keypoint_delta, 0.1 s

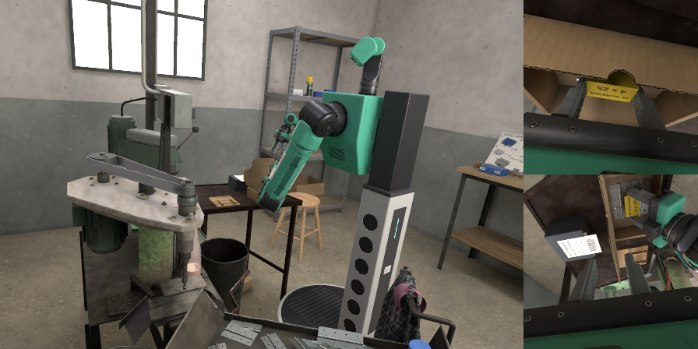R 109 386 1874, -36 91 -20, 49 0 -87, 36. L 88 610 1785, -25 85 47, -87 1 -49, 59. Base. Camera 836, 3 27 96, 100 -9 0

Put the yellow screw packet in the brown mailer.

R500500500 L498512501505500503497500498 B500500500
